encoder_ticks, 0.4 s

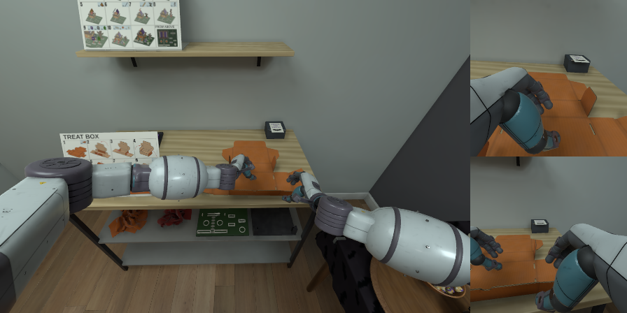R joints 40 64 -61 126 -5 -57 115, 611 -227 119, 45 37 -81, 85 -44 28, 60, tips 21 17 153, 30 98 155, 6 98 155. L joints 79 28 -102 93 7 -44 130, 762 -90 70, 25 -57 -79, -97 -21 -15, 46, tips 21 -25 153, 30 -91 154, 5 -91 155. Torso joints 558. Base. Camera 127 -2 707, 76 -1 -65, -1 -100 0
2499,2774,1355,3481,1993,1402,3355,60,21,17,153,30,98,155,6,98,155,2950,2367,892,3105,2131,1545,3530,46,21,-25,153,30,-91,154,5,-91,155,558,0,0,2048

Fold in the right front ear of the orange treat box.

2360,2668,1361,3456,1796,1188,3573,61,21,17,153,30,98,155,6,97,155,2949,2366,892,3102,2132,1546,3530,46,21,-25,153,30,-91,154,5,-92,155,558,0,0,2048
